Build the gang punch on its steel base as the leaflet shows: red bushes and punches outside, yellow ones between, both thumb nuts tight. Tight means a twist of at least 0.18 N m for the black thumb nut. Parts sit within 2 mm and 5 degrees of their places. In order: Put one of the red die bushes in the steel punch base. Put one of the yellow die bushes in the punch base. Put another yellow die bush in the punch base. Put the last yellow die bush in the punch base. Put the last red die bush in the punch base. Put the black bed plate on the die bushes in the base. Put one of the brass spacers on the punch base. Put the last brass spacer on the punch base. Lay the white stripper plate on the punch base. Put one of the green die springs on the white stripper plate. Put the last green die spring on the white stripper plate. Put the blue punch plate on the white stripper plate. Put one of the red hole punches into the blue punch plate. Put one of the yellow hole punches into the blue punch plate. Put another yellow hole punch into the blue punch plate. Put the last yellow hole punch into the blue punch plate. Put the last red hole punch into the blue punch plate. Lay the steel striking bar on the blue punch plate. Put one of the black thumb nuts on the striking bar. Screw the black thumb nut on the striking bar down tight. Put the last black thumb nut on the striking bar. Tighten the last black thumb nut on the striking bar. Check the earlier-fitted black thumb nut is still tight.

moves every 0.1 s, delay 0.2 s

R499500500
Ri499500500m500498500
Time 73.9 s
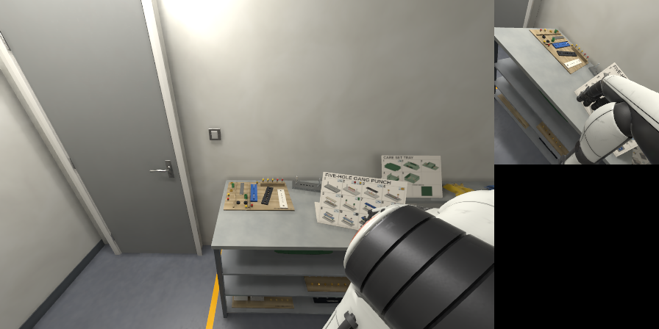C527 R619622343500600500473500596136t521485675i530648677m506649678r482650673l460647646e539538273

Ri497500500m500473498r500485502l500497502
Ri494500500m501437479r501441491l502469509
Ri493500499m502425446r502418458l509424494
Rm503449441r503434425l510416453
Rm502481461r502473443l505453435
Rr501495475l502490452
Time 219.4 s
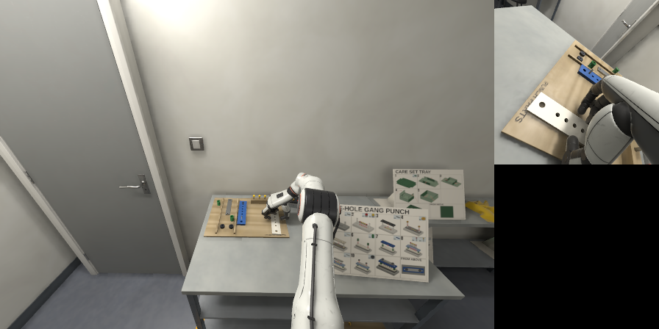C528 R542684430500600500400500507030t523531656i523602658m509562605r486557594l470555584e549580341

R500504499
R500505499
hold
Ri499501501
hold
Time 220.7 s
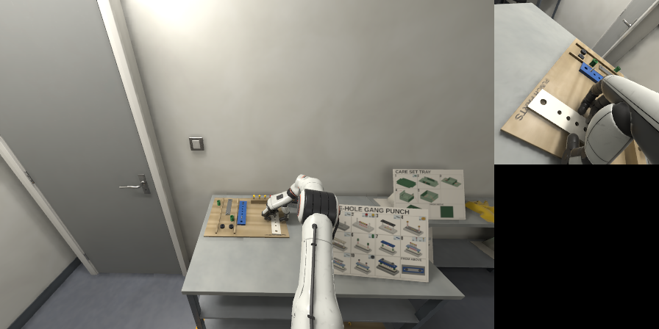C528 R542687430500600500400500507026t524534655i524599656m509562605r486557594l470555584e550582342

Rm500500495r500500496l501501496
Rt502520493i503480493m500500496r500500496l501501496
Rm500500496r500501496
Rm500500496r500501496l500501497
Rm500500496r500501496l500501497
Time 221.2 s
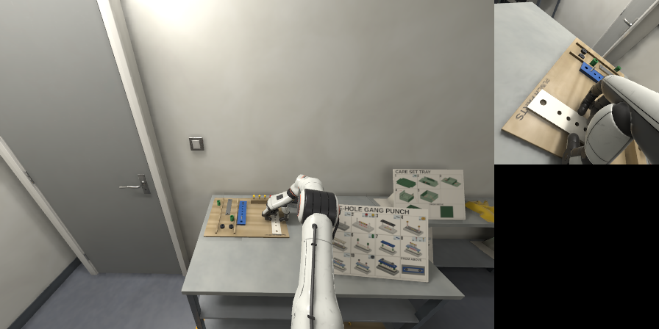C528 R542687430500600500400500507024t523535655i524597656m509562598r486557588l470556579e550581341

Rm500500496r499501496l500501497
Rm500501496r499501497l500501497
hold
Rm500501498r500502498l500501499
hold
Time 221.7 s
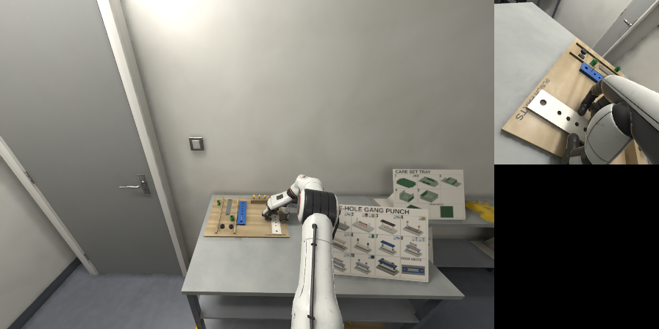C528 R542687430500600500400500507024t523535655i524597656m509563591r486559581l470558574e550581341

hold
R500499498
R500496498
R500494498
R500492499
R500489499
R499485499
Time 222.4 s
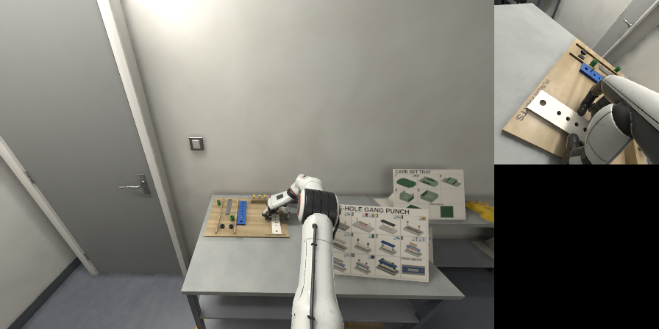C528 R542686430500600500400500507024t523535655i524597656m509564589r486560580l469559573e550581341

R499481499
R500480499
R500483499
R500487499
R499493499
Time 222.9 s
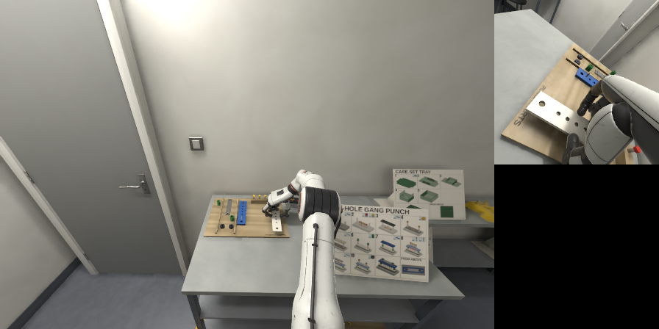C528 R542678430500600500400500507024t523535655i524597656m509564589r486560580l469559573e549578339

hold
R500499498
hold
R501497499
R503489502500503500500
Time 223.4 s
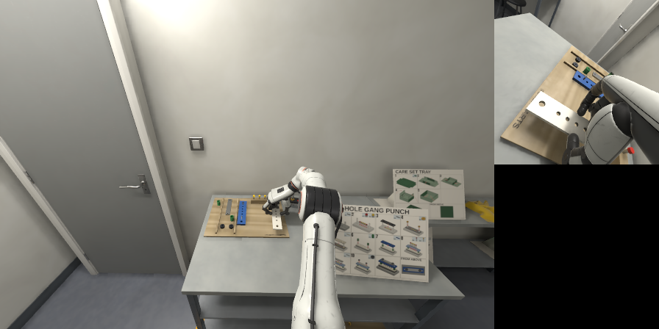C528 R542675430500600500400500507024t523535655i524597656m509564589r486560580l469559573e549576338

R507482504500507501500
R513481507500512501500
R518484511500516500500
R519487513500517500500
R520490512500518500500
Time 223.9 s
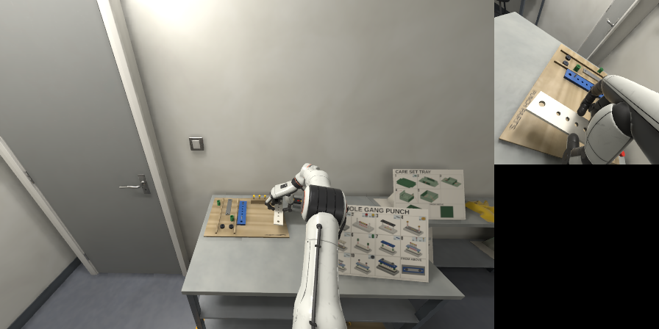C528 R547668433499600500402499521024t523535655i524597656m509564589r486560580l469559573e550575337

R520491511500518501500
R519492511500518501500
R520493512501518500500t502521492r499501499
R519493512501518499500
R520493512501518499500
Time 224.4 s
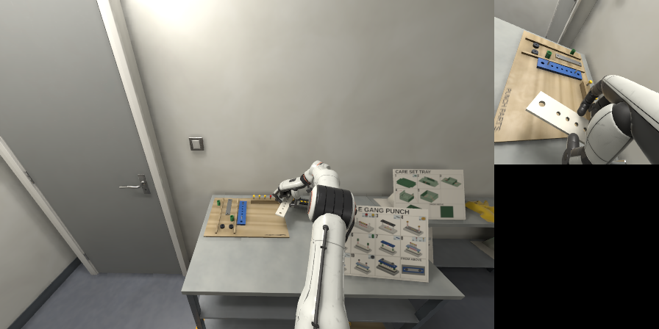C528 R558664440497600498415499553024t523535655i524597656m509564589r486560580l469559573e554574334

R520493513501518500500
R520494512501518500500
R519495512501518500500
R519494512500518499500
R519495512500518499500
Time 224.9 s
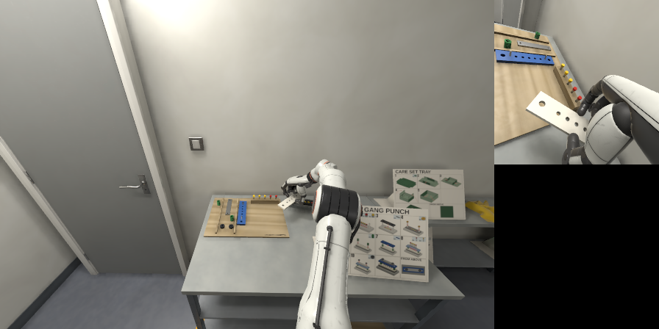C528 R569661447496600498438499579024t523535655i524597656m509564589r485561580l469559572e556572333

R520495512501518499500
R520495512501518499500
R519495512501518500500
R519495512501518499500
R520496512500518499500
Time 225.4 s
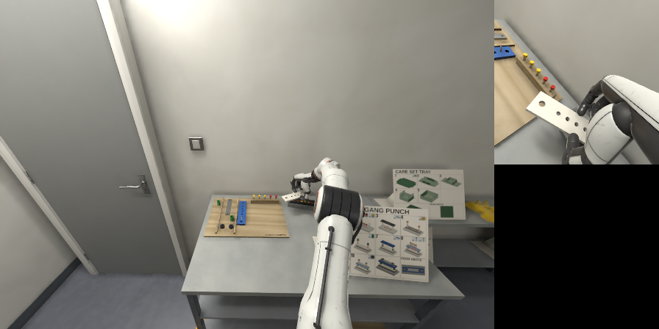C528 R580659454495600499469500595024t523535655i524597656m509564589r485561580l469559572e557573332

R519495512500518499500
R519497512500518499500
R519498512501518499500
R519501512501518499500
R518504511500517499500
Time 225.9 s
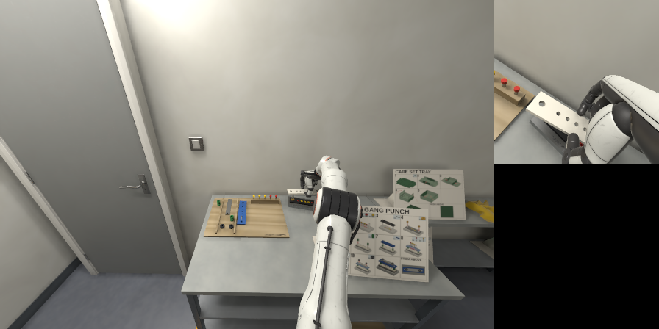C528 R591657461494600499503501600024t523535655i524597656m509564589r485561580l469559572e558575334

R511511507500511499500
R504514503500505498500
R500509500
hold
hold
